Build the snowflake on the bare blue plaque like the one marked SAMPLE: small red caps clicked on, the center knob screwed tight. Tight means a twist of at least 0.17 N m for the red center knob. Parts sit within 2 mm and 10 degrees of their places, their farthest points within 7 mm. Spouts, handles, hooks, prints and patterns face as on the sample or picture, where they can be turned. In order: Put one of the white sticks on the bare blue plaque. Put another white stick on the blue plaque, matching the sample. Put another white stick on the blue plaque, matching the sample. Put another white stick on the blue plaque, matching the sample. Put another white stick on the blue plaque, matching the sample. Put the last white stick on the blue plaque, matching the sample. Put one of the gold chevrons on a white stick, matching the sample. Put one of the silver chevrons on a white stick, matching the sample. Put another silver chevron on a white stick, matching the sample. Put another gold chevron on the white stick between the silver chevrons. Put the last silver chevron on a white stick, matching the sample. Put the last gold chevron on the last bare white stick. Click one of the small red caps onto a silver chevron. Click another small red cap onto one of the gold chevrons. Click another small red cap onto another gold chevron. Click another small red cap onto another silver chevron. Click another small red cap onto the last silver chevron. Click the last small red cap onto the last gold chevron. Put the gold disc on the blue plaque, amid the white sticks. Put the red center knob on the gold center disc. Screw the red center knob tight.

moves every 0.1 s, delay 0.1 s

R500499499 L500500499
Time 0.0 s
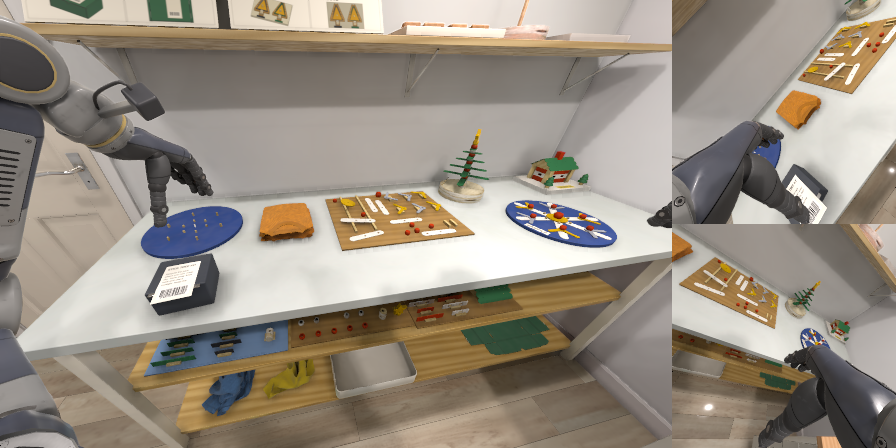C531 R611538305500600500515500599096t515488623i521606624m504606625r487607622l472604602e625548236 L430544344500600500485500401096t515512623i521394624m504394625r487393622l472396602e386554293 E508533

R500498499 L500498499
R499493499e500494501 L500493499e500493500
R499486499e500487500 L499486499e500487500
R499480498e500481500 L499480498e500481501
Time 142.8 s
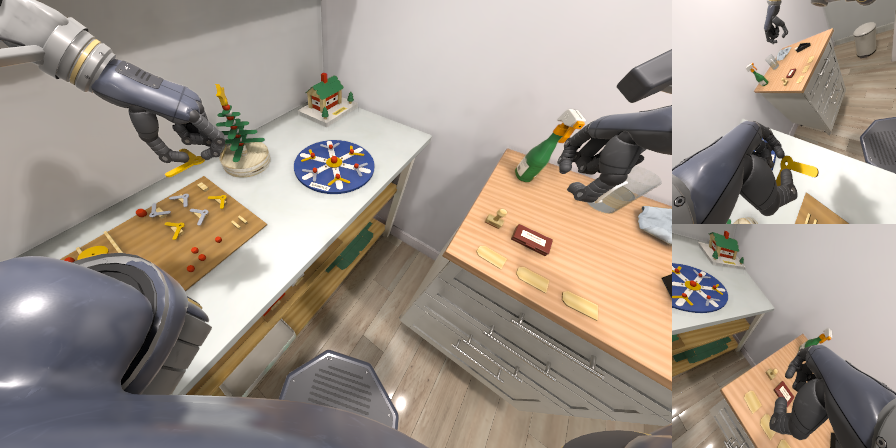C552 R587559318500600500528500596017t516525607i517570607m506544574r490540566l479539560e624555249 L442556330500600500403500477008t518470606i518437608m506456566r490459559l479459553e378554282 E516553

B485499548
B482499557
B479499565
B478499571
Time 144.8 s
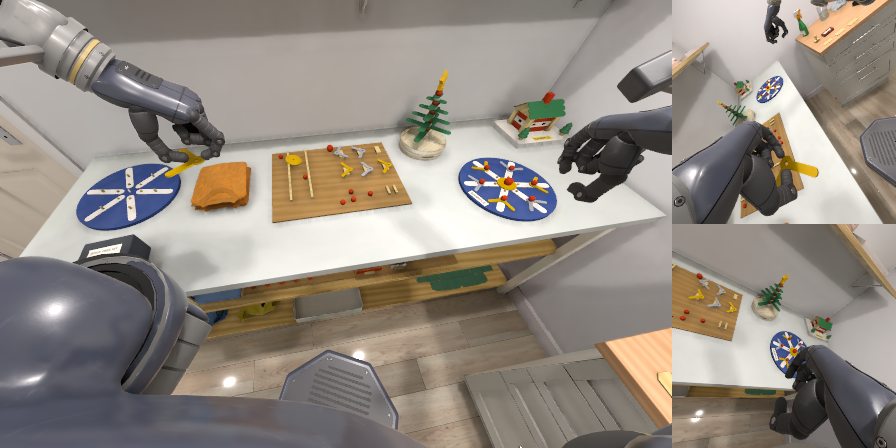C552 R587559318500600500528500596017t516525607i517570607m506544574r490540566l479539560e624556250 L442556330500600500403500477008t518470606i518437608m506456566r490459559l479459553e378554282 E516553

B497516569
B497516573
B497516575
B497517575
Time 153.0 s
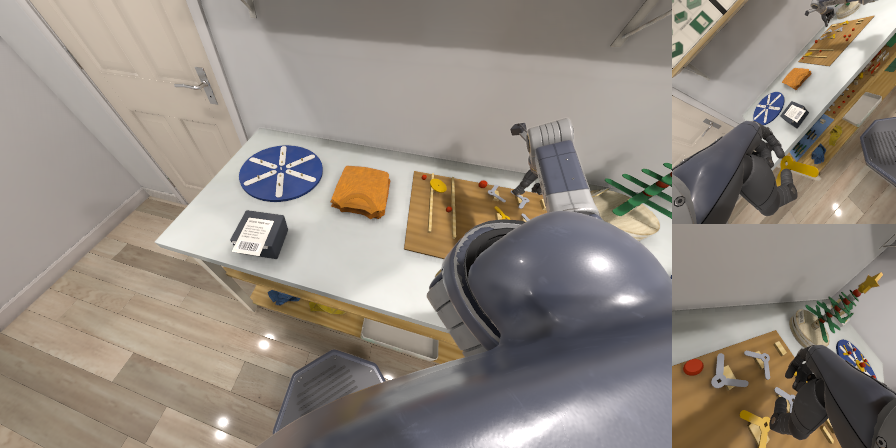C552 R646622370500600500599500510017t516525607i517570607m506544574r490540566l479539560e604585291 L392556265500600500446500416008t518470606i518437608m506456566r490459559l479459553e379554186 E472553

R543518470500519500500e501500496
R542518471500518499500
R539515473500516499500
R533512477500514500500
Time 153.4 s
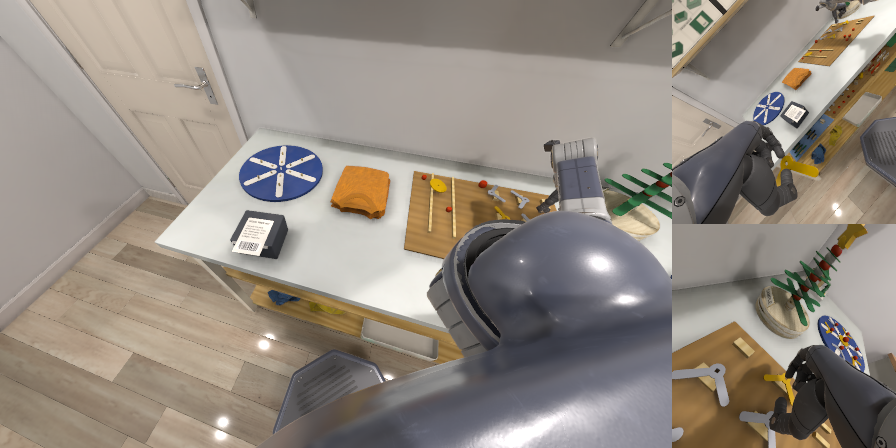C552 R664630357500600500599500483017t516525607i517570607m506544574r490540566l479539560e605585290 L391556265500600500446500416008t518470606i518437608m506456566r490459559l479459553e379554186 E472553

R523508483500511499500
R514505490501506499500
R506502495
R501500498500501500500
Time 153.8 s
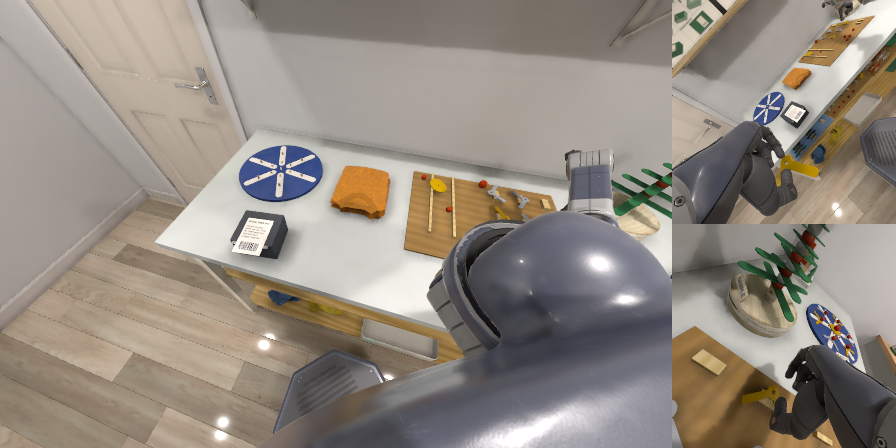C552 R671633353500600500596500473017t516525607i517570607m506544574r490540566l479539560e604584292 L391556265500600500446500416008t518470606i518437608m506456566r490459559l479459553e379554186 E472553

hold
hold
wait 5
R499502499
R500506499
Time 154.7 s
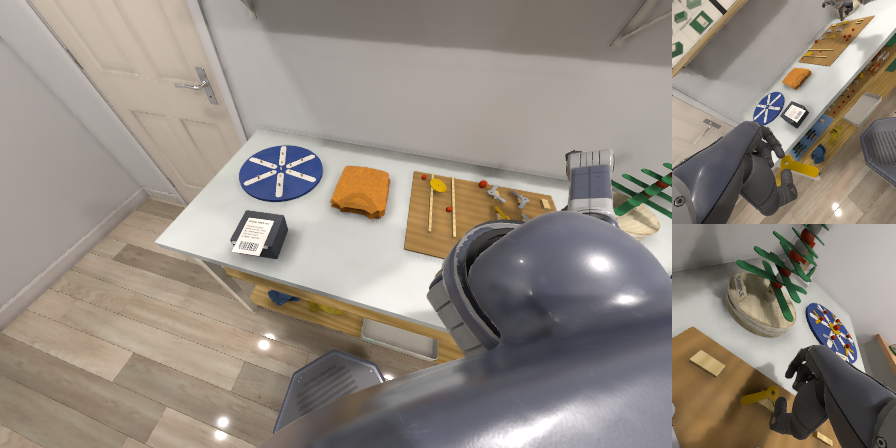C552 R671633353500600500596500472017t516525607i517570607m506544574r490540566l479539560e604584292 L391556265500600500446500416008t518470606i518437608m506456566r490459559l479459553e379554186 E472553

R500510499
R500512499
R500511499
R500509499
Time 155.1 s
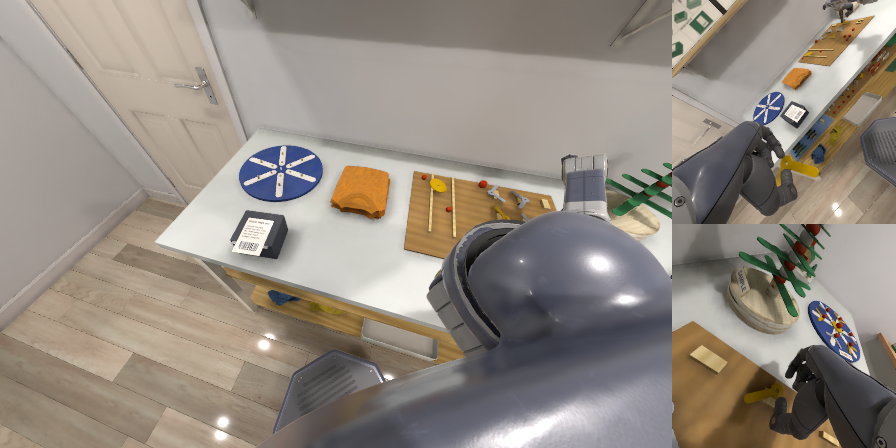C552 R671638353500600500596500472017t516525607i517570607m506544574r490540566l479539560e603586293 L391556265500600500446500416008t518470606i518437608m506456566r490459559l479459553e379554186 E472553

R500506498
R500504499
hold
hold
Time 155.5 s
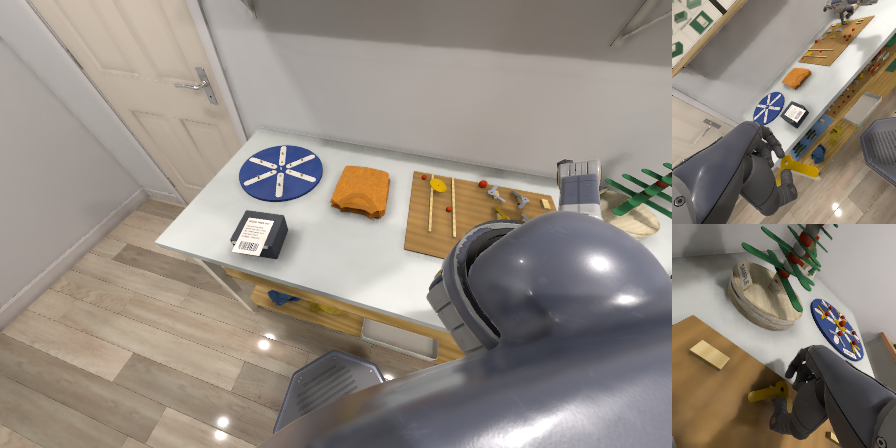C552 R671641353500600500596500472017t516525607i517570607m506544574r490540566l479539560e603587293 L391556265500600500446500416008t518470606i518437608m506456566r490459559l479459553e379554186 E472553

hold
Rt501505500i500496501
hold
Ri501495500
Ri501494500
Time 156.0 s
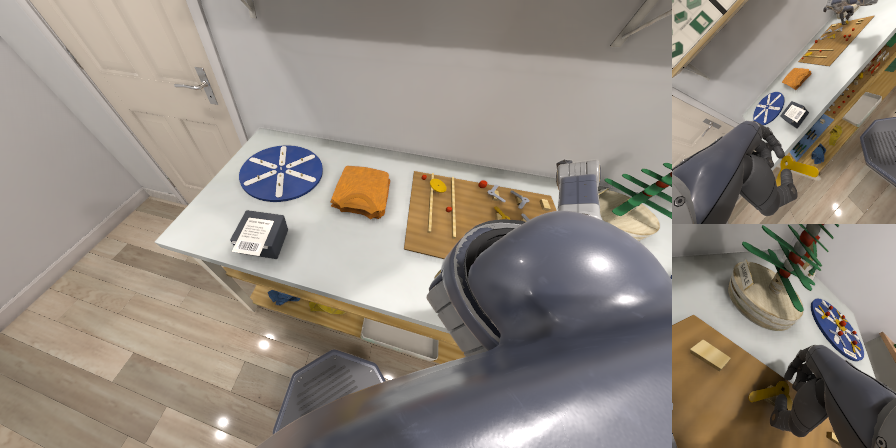C552 R671641353500600500596500472011t517529607i517566608m506544574r490540566l479539560e603587293 L391556265500600500446500416008t518470606i518437608m506456566r490459559l479459553e379554186 E472553

Rt500501500
Rt500502500i500495500
Rt500500499i500498498m500500499r500500499
Rt500501498i500497497m500500497r500500497l500500497
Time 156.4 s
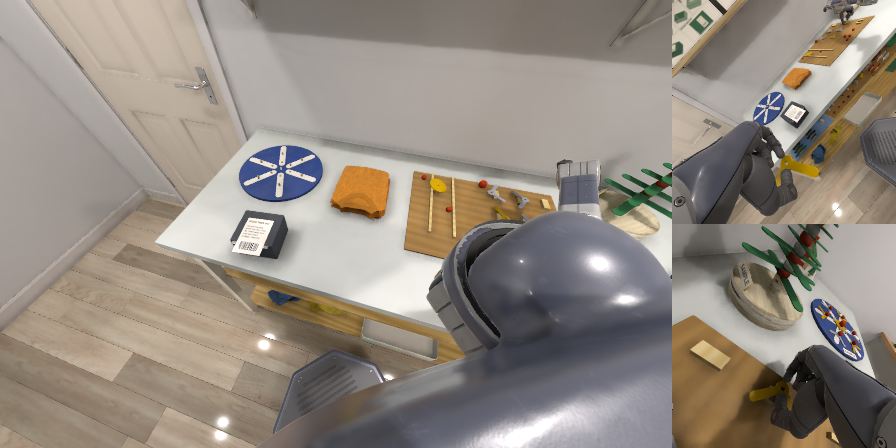C552 R671640353500600500596500472009t517529607i518562609m506544574r490540566l479539560e603587293 L391556265500600500446500416008t518470606i518437608m506456566r490459559l479459553e379554186 E472553

Rl501500497
Rt501504499i501496499m500500497r500500497
Rt500504499m500500497r500500497l501501498
Rm500500497l500500498
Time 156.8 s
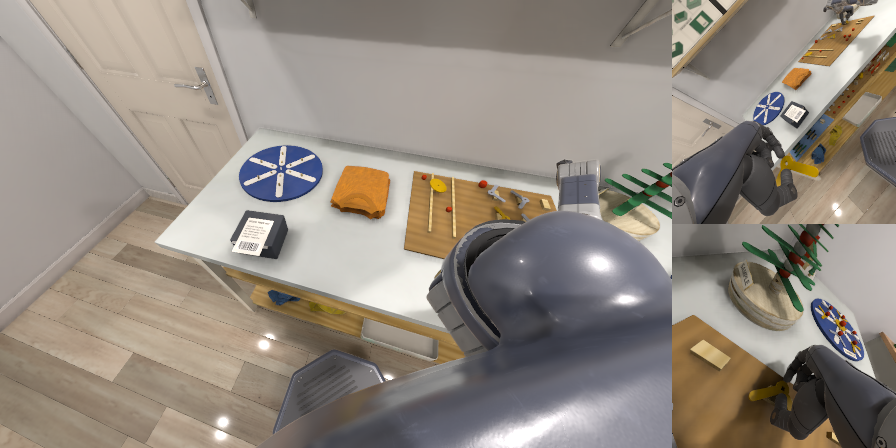C552 R671640353500600500596500472009t518529607i518562608m506544570r490540562l479539556e603587293 L391556265500600500446500416008t518470606i518437608m506456566r490459559l479459553e379554186 E472553

Rm500500497r500501498l500501498
R500498499
R500497499
R500493499t500503498m500500499r500501498l500500499
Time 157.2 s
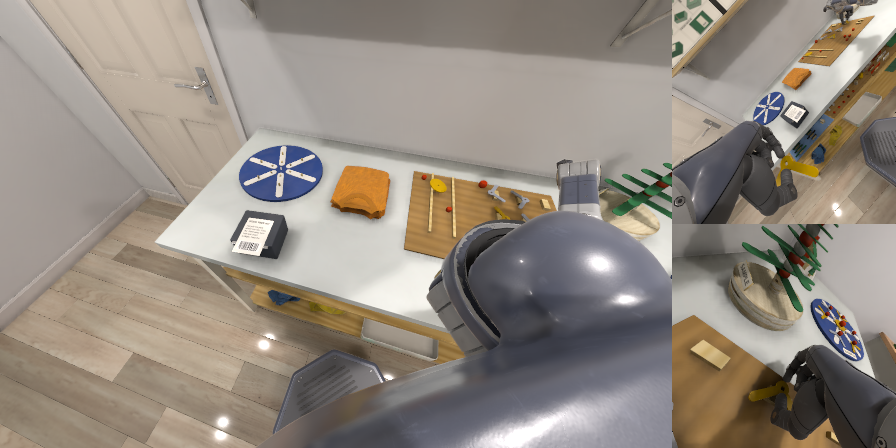C552 R671640353500600500596500472009t518529607i518563609m506544567r490541560l479540554e603587293 L391556265500600500446500416008t518470606i518437608m506456566r490459559l479459553e379554186 E472553

R500489498
R497486500
R493485503500499500500e503494498
R484485509500498500500e502496498
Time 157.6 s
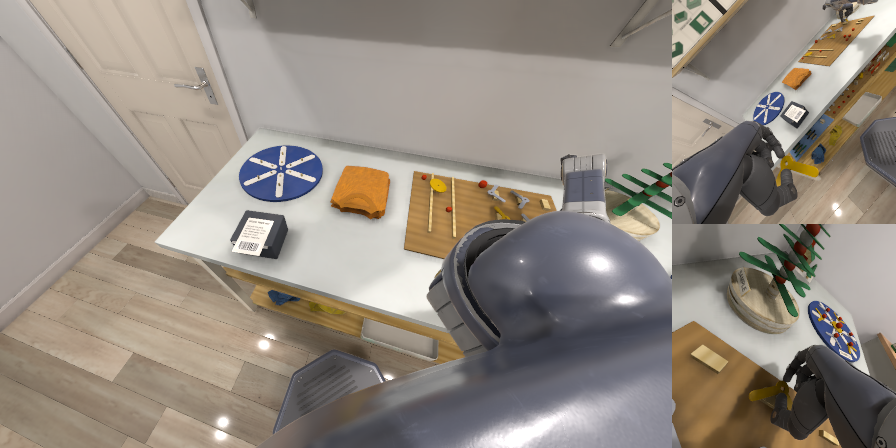C552 R670635354500600500596500473009t518530607i518563609m506544567r490541559l478540553e604585292 L391556265500600500446500416008t518470606i518437608m506456566r490459559l479459553e379554186 E472553

R473487515500497500500e500501500
R463489522500495500500e497504503
R457490526500494500500e496503507
R454491527500493500500
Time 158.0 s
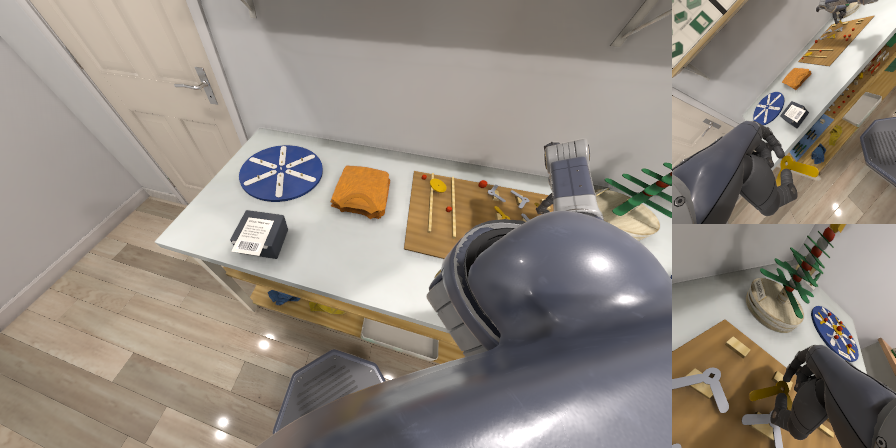C552 R655630363501600500598499479009t518530607i518563609m506544567r490541559l478540553e603586293 L391556265500600500446500416008t518470606i518437608m506456566r490459559l479459553e379554186 E472553

R453492527500493501500
R453492525500493501500
R452492522500492500500
R451493518500490500500e495503508
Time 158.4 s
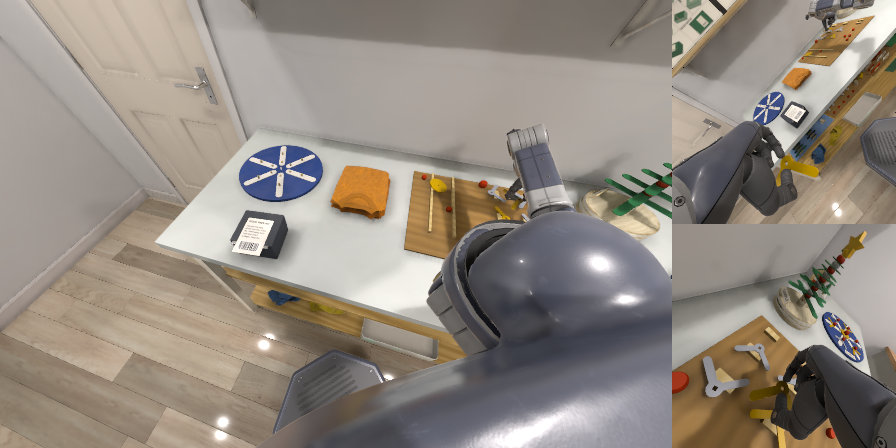C552 R634626374501600500600499491009t518530607i518563609m506544567r490541559l478540553e600588299 L392556265500600500446500416008t518470606i518437608m506456566r490459559l479459553e379554186 E472553

R449495514500488501500e496503505
R449496511500486501500e495505505
R448496511500486500500e493506506
R448496510500486500500e493504509
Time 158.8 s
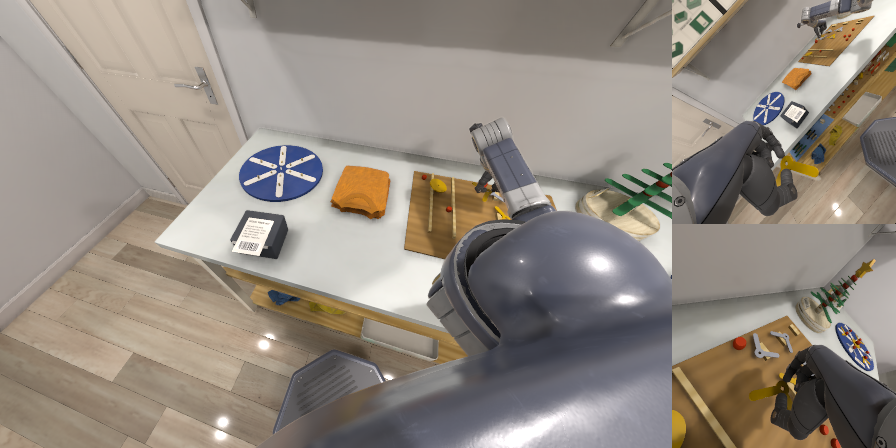C552 R612625380501600500599499510009t518530607i518563609m506544567r490541559l478540553e598590301 L392556265500600500446500416008t518470606i518437608m506456566r490459559l479459553e379554186 E472553

R448497510500486501500
R449497510500486501500
R449496511500486500500
R449496510500487500500e489498518
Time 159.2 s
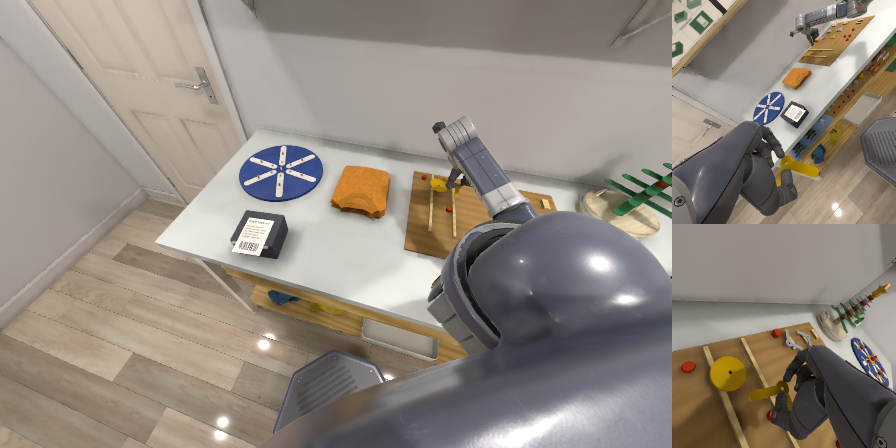C552 R589623385501600500595499531009t518530607i518563609m506544567r490541559l478540553e594592306 L392556265500600500446500416008t518470606i518437608m506456566r490459559l479459553e379554186 E472553

R448496510500487501500e488497519
R448495511500486501500e486497520
R449496511500486500500e484497521
R449496510500486500500e483496522
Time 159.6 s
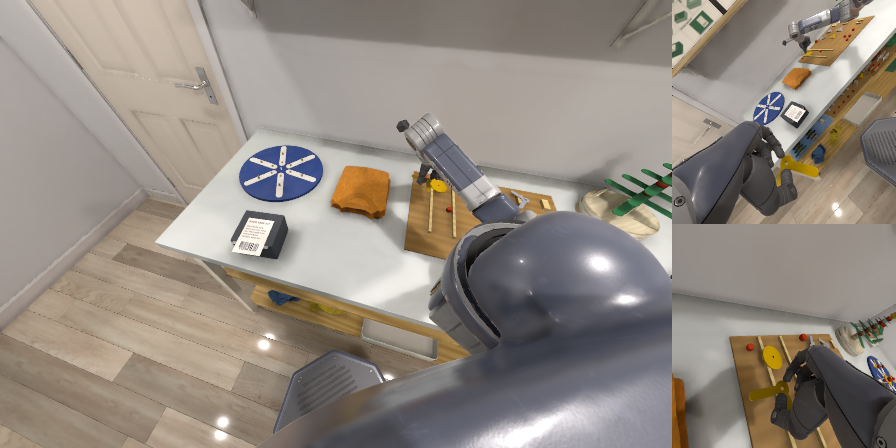C552 R567622390501600500587499550009t518530607i518563609m506544567r490541559l478540553e588591315 L392556265500600500446500416008t518470606i518437608m506456566r490459559l479459553e379554186 E472553

R449496510500486501500e481496522
R449496510500486501500e479496522
R449496510500486500500e477495522
R448496510500486500500e475494522
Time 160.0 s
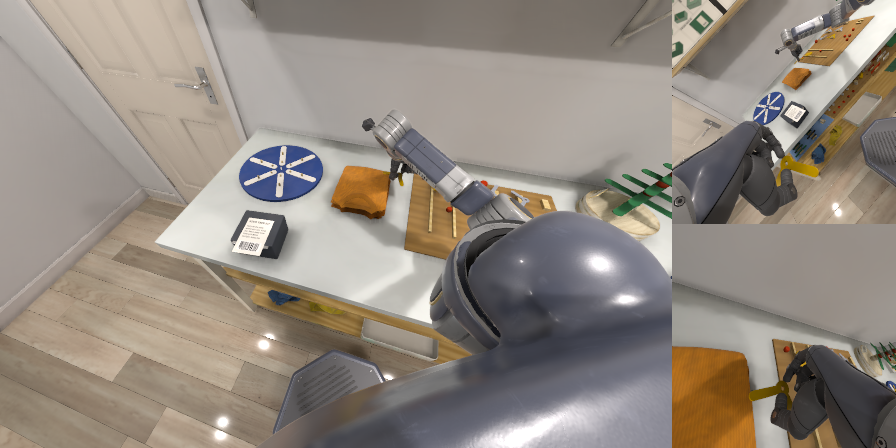C552 R544620395500600500574500567009t518530607i518563609m506544567r490541559l478540553e579589324 L392556265500600500446500416008t518470606i518437608m506456566r490459559l479459553e379554186 E472553

R448496511501487501500e474493521
R449496511501487501500e473492520
R449496510500486500500e472492518
R449497509500486500500e470492517
